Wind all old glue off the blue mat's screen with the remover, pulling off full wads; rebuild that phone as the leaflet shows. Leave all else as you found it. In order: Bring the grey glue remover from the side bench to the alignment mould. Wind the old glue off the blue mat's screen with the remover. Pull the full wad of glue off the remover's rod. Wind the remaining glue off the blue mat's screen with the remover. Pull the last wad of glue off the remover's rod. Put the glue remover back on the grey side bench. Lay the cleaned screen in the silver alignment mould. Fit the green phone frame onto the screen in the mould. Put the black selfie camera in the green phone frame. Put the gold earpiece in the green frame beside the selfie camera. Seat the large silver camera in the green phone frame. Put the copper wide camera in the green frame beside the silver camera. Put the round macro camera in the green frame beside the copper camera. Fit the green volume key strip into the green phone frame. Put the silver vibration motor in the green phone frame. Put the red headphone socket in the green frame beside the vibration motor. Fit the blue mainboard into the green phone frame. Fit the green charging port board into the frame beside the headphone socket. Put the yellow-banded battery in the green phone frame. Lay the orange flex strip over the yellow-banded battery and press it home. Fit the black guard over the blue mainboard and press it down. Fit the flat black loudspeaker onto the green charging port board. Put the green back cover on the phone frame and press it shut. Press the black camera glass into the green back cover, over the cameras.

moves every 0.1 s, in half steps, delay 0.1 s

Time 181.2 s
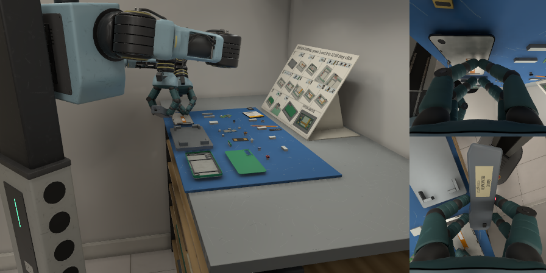C519 R467581549494597475401498513032t519481630i519529631m481532633r481479631e515525501 L483588580513576437598499519000t518508630i519494629m481492631r481509631e404536587

R500500496
hold
R500500496
hold
hold
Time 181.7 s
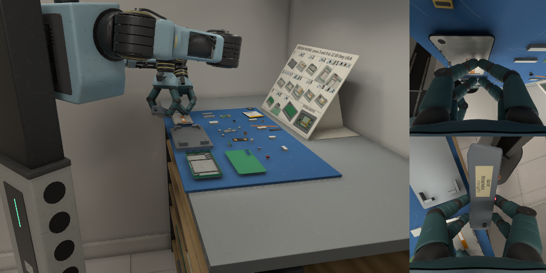C519 R467581548494597475401498513032t519481630i519529631m481532633r481479631e515525500 L483588580513576437598499519000t518508630i519494629m481492631r481509631e404536587

R501498497
R500498496
hold
R500500496
hold
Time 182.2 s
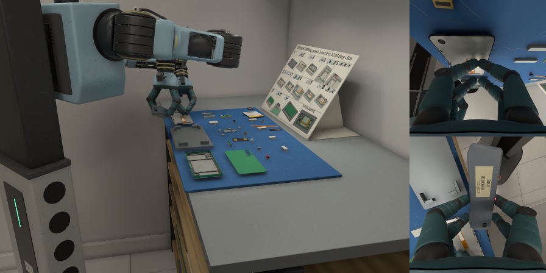C519 R467581548494597475401498513032t519481630i519529631m481532633r481479631e516525500 L483588580513576437598499519000t518508630i519494629m481492631r481509631e404536587

hold
R501500497
hold
R500498496
hold
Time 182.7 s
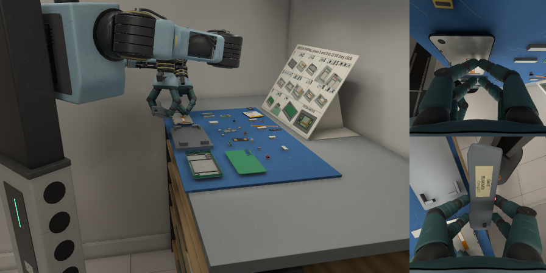C519 R467581547494597475401498513032t519481630i519529631m481532633r481479631e516525500 L483588580513576437598499519000t518508630i519494629m481492631r481509631e404536587

R500498496
hold
R500500496
hold
R500500496
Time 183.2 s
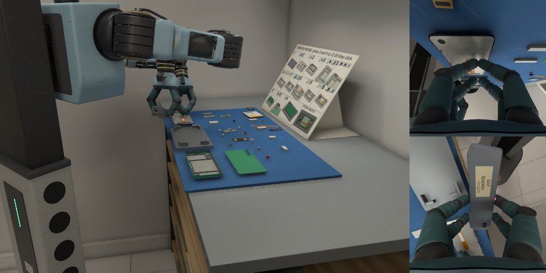C519 R467581547494597475401498513032t519481630i519529631m481532633r481479631e516525499 L483588580513576437598499519000t518508630i519494629m481492631r481509631e404536587

hold
hold
R501498497
R500498496
R501494493
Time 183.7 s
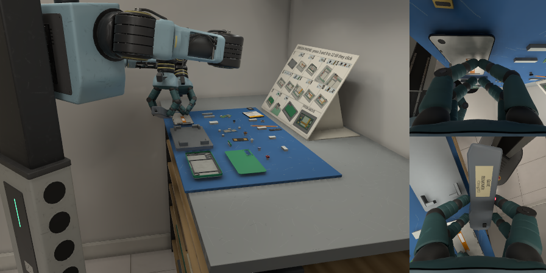C519 R467581546494597475401498513032t519481630i519529631m481532633r481479631e516525499 L483588580513576437598499519000t518508630i519494629m481492631r481509631e404536587

R502490490
R504488485
R504490480
R504498476
R504504476
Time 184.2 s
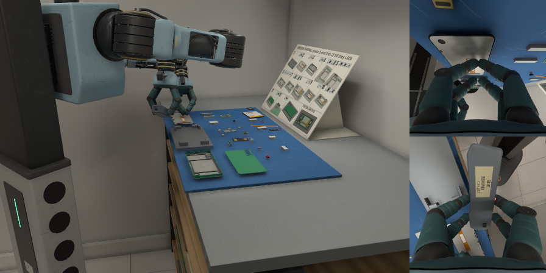C519 R467579544494597475401498513032t519481630i519529631m481532633r481479631e518524497 L483588580513576437598499519000t518508630i519494629m481492631r481509631e404536587

R502508481
R501508488
hold
hold
R499502498
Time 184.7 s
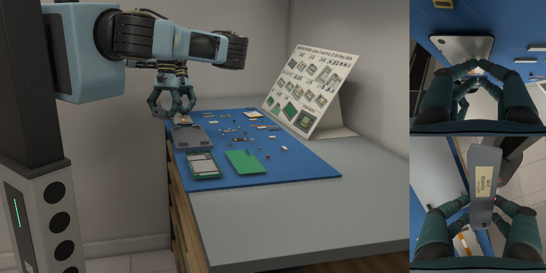C519 R468581541494597475401498513032t519481630i519529631m481532633r481479631e519525495 L483588580513576437598499519000t518508630i519494629m481492631r481509631e404536587

hold
hold
hold
hold
hold
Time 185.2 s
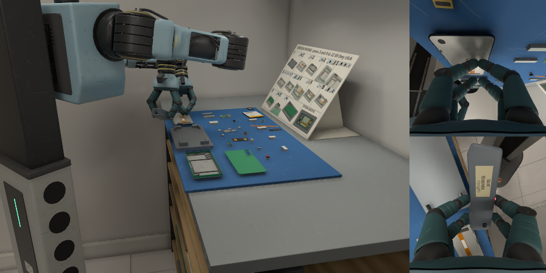C519 R468581541494597475401498513032t519481630i519529631m481532633r481479631e519525495 L483588580513576437598499519000t518508630i519494629m481492631r481509631e404536587

hold
hold
hold
hold
hold
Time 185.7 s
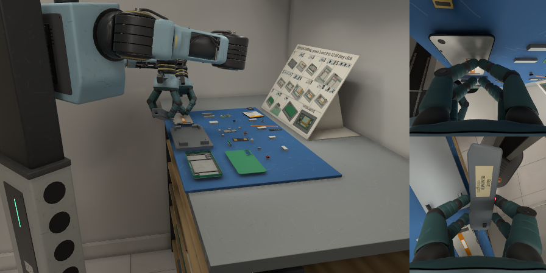C519 R468581541494597475401498513032t519481630i519529631m481532633r481479631e519525495 L483588580513576437598499519000t518508630i519494629m481492631r481509631e405536587

hold
hold
hold
hold
hold
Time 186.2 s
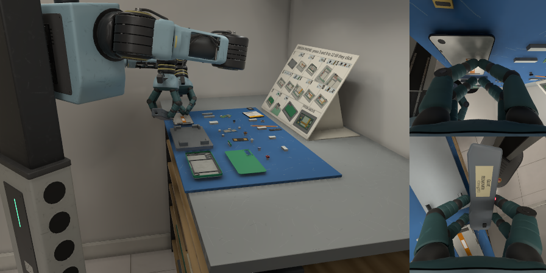C519 R468581541494597475401498513032t519481630i519529631m481532633r481479631e519525495 L483588580513576437598499519000t518508630i519494629m481492631r481509631e404536587

hold
hold
hold
hold
hold
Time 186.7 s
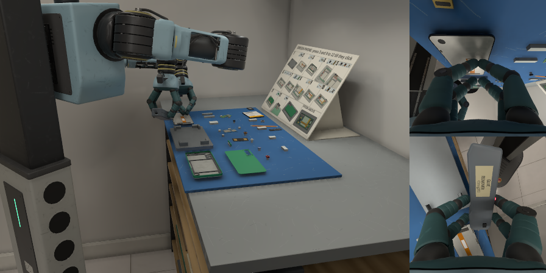C519 R468581541494597475401498513032t519481630i519529631m481532633r481479631e519525495 L483588580513576437598499519000t518508630i519494629m481492631r481509631e405536587

R502498499
hold
R501498497
hold
R500500496
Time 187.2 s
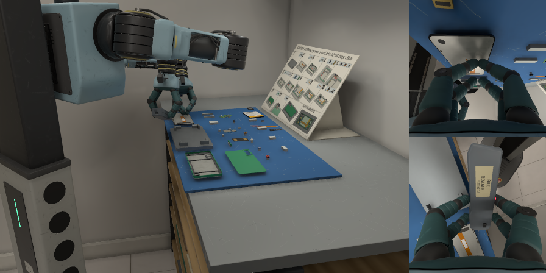C519 R468581541494597475401498513032t519481630i519529631m481532633r481479631e519525495 L483588580513576437598499519000t518508630i519494629m481492631r481509631e404536587

hold
hold
R500498496
hold
hold
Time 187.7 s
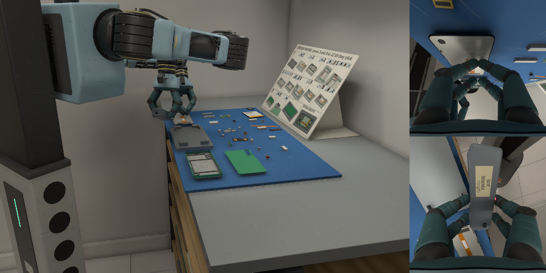C519 R468581540494597475401498513032t519481630i519529631m481532633r481479631e519525494 L483588580513576437598499519000t518508630i519494629m481492631r481509631e404536587

hold
R501500497
hold
R500500496
hold
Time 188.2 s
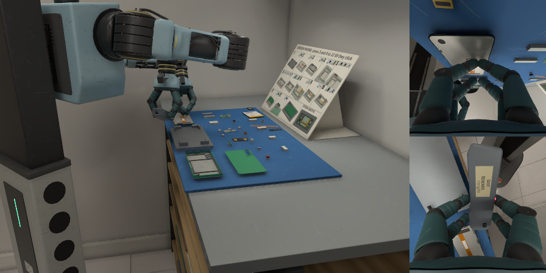C519 R469581540494597475401498513032t519481630i519529631m481532633r481479631e520525494 L483588580513576437598499519000t518508630i519494629m481492631r481509631e405536587

hold
R500498496
hold
hold
R501500497
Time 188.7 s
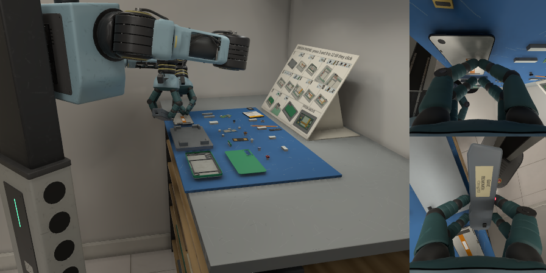C519 R468581539494597475401498513032t519481630i519529631m481532633r481479631e520525494 L483588580513576437598499519000t518508630i519494629m481492631r481509631e405536587

hold
R500500496
hold
hold
hold
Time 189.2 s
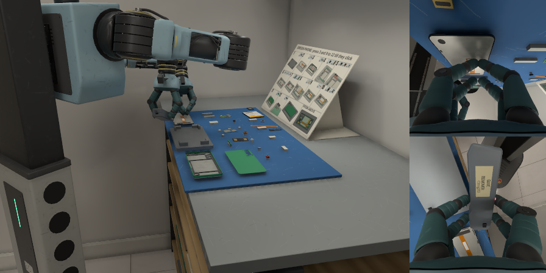C519 R469581539494597475401498513032t519481630i519529631m481532633r481479631e520525493 L483588580513576437598499519000t518508630i519494629m481492631r481509631e404536587

R500500496
hold
hold
hold
R499498498
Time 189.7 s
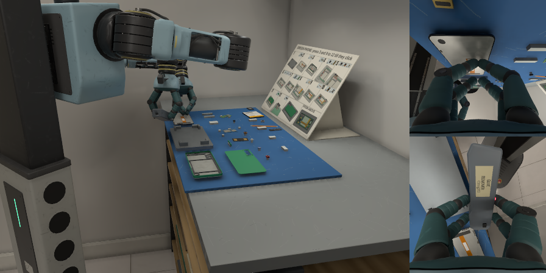C519 R469581538494597475401498513032t519481630i519529631m481532633r481479631e520525493 L483588580513576437598499519000t518508630i519494629m481492631r481509631e405536587

R500498496
hold
hold
hold
R500500496
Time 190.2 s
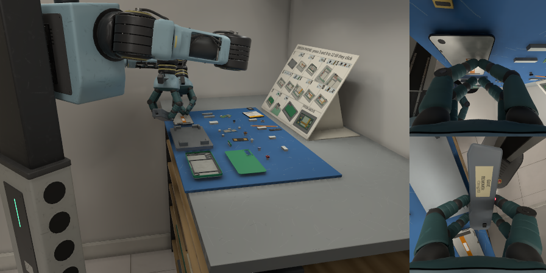C519 R469581538494597475401498513032t519481630i519529631m481532633r481479631e521525493 L483588580513576437598499519000t518508630i519494629m481492631r481509631e405536587

hold
hold
hold
hold
R500498496
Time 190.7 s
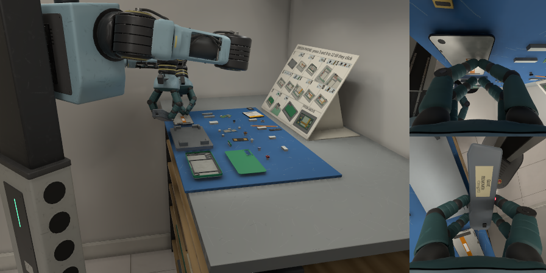C519 R469581538494597475401498513032t519481630i519529631m481532633r481479631e521525492 L483588580513576437598499519000t518508630i519494629m481492631r481509631e405536587

hold
hold
R501500497
R501500497
R500500496
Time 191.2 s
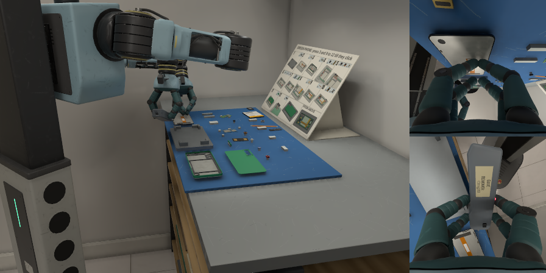C519 R469581537494597475401498513032t519481630i519529631m481532633r481479631e521525492 L483588580513576437598499519000t518508630i519494629m481492631r481509631e405536587

hold
R501494493
R502490490
R504488485
R504492480
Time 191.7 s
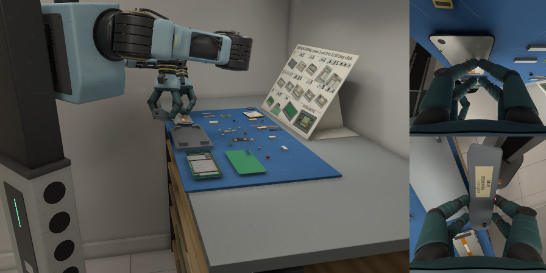C519 R469580536494597475401498513032t519481630i519529631m481532633r481479631e522525491 L483588580513576437598499519000t518508630i519494629m481492631r481509631e405536587

R504498476
R504504476
R502508481
R501508488
hold
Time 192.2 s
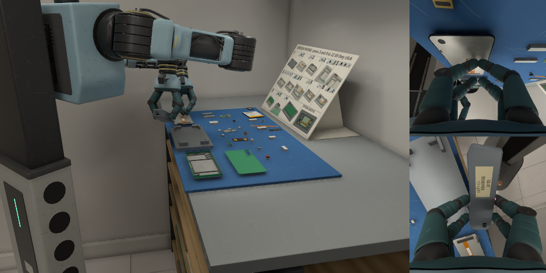C519 R470580532494597475401498513032t519481630i519529631m481532633r481479631e523525488 L483588580513576437598499519000t518508630i519494629m481492631r481509631e404536587

hold
R499500498
hold
hold
hold
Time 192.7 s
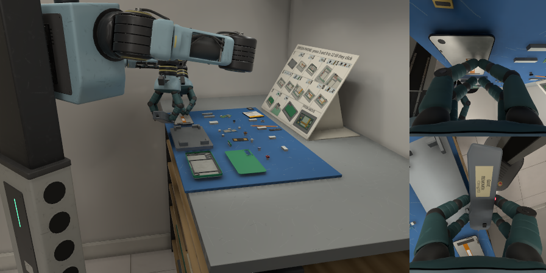C519 R470581531494597475401498513032t519481630i519529631m481532633r481479631e524526488 L483588580513576437598499519000t518508630i519494629m481492631r481509631e405536587

hold
hold
hold
hold
hold
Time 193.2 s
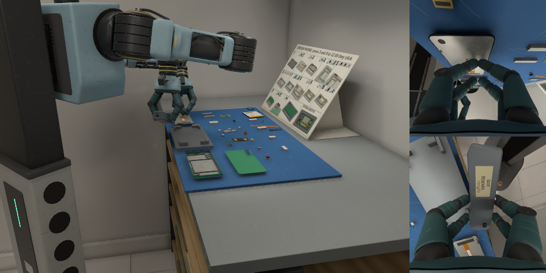C519 R470581531494597475401498513032t519481630i519529631m481532633r481479631e524526488 L483588580513576437598499519000t518508630i519494629m481492631r481509631e405536587

hold
hold
hold
hold
hold
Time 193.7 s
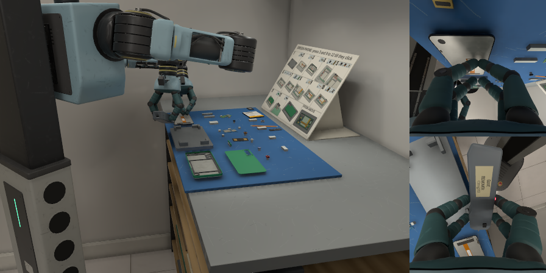C519 R470581531494597475401498513032t519481630i519529631m481532633r481479631e524526488 L483588580513576437598499519000t518508630i519494629m481492631r481509631e405536587

hold
hold
hold
hold
hold
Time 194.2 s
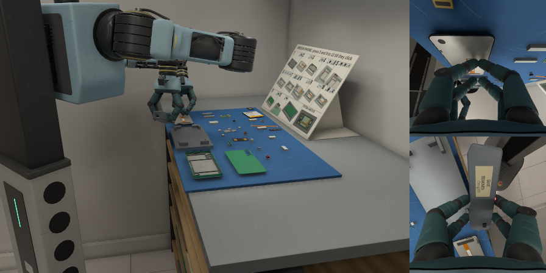C519 R470581531494597475401498513032t519481630i519529631m481532633r481479631e524526488 L483588580513576437598499519000t518508630i519494629m481492631r481509631e405536587

hold
hold
hold
hold
hold
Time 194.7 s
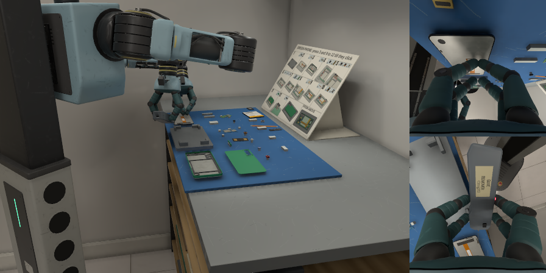C519 R470581531494597475401498513032t519481630i519529631m481532633r481479631e524526488 L483588580513576437598499519000t518508630i519494629m481492631r481509631e405536587

hold
hold
hold
R499500498
hold
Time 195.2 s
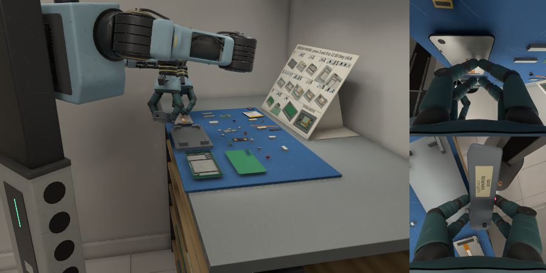C519 R470581531494597475401498513032t519481630i519529631m481532633r481479631e524526488 L483588580513576437598499519000t518508630i519494629m481492631r481509631e405536587

R498500496
R500498496
hold
hold
R498500496
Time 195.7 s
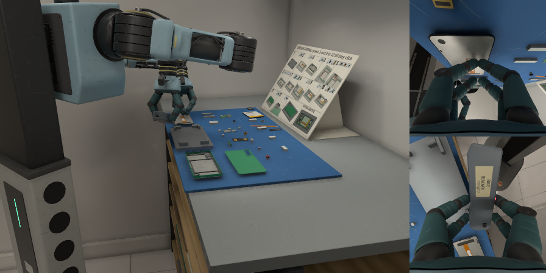C519 R470581531494597475401498513032t519481630i519529631m481532633r481479631e524526487 L483588580513576437598499519000t518508630i519494629m481492631r481509631e405536587

hold
R500500496
hold
hold
hold
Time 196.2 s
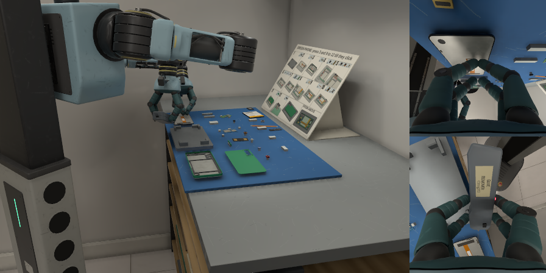C519 R470581530494597475401498513032t519481630i519529631m481532633r481479631e524526487 L483588580513576437598499519000t518508630i519494629m481492631r481509631e405536587

R500500496
hold
hold
hold
R499498498
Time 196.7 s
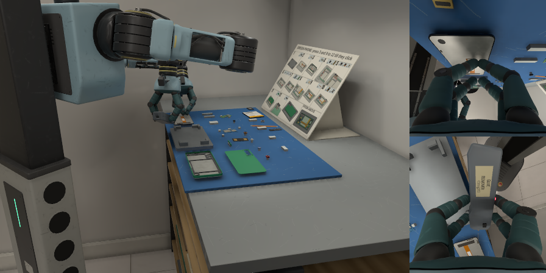C519 R470581530494597475401498513032t519481630i519529631m481532633r481479631e524526486 L483588580513576437598499519000t518508630i519494629m481492631r481509631e405536587

R500498496
hold
hold
hold
R499500498
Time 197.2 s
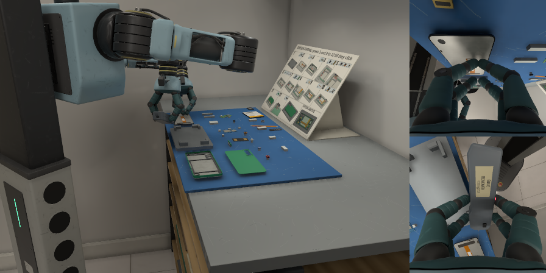C519 R470581530494597475401498513032t519481630i519529631m481532633r481479631e524526486 L483588580513576437598499519000t518508630i519494629m481492631r481509631e405536587

R500500496
hold
hold
hold
R499498498
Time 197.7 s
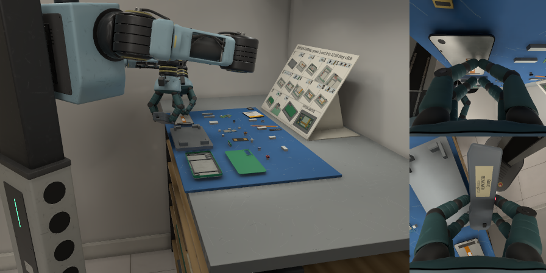C519 R471581529494597475401498513032t519481630i519529631m481532633r481479631e524526486 L483588580513576437598499519000t518508630i519494629m481492631r481509631e405536587

R500498496
hold
hold
R499500498
R498500496
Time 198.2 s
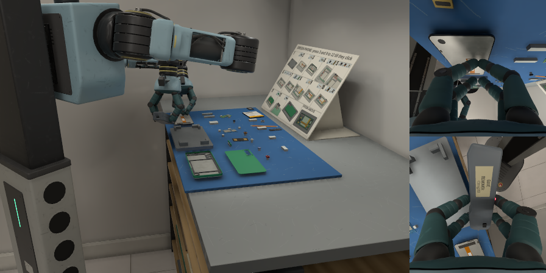C519 R471581529494597475401498513032t519481630i519529631m481532633r481479631e525526485 L483588580513576437598499519000t518508630i519494629m481492631r481509631e405536587

hold
R500500496
hold
hold
R501498497
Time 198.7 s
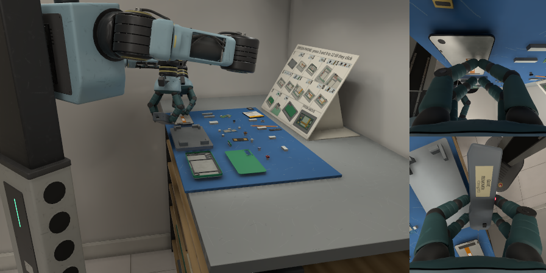C519 R471581528494597475401498513032t519481630i519529631m481532633r481479631e525526485 L483588580513576437598499519000t518508630i519494629m481492631r481509631e405536587

hold
R500498496
hold
hold
R498500496
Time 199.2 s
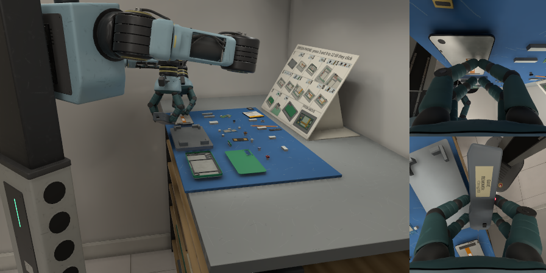C519 R471581528494597475401498513032t519481630i519529631m481532633r481479631e525526485 L483588580513576437598499519000t518508630i519494629m481492631r481509631e405536587

hold
R500498496
R503494496
R505490497
R509490496
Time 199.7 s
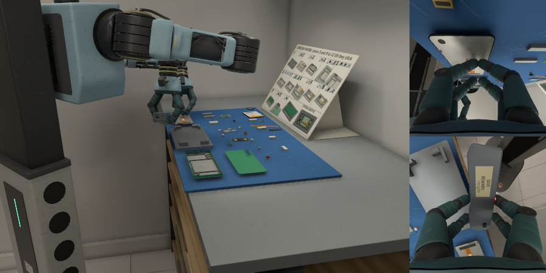C519 R471580527494597475401498513032t519481630i519529631m481532633r481479631e525526484 L483588580513576437598499519000t518508630i519494629m481492631r481509631e405536587

R511492495
R512498492
R511504490
R507508492
R504508494
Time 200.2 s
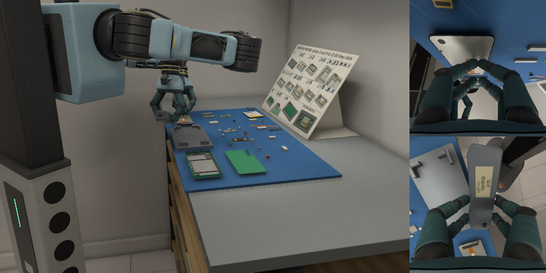C519 R473580526494597475401498513032t519481630i519529631m481532633r481479631e526525482 L483588580513576437598499519000t518508630i519494629m481492631r481509631e405536587

hold
R499502498
hold
hold
hold
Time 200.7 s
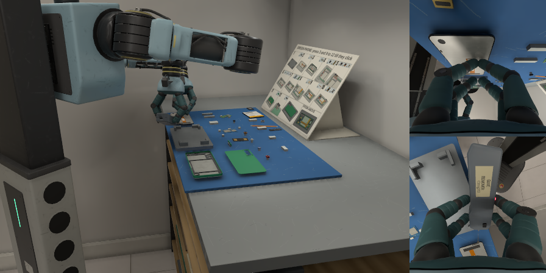C519 R474581525494597475401498513032t519481630i519529631m481532633r481479631e526526481 L483588580513576437598499519000t518508630i519494629m481492631r481509631e405536587

hold
hold
hold
hold
hold
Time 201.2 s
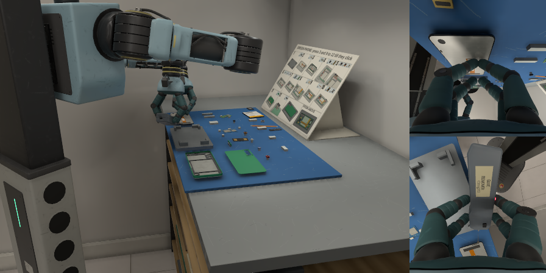C519 R474581525494597475401498513032t519481630i519529631m481532633r481479631e526526481 L483588580513576437598499519000t518508630i519494629m481492631r481509631e405536587

hold
hold
hold
hold
hold
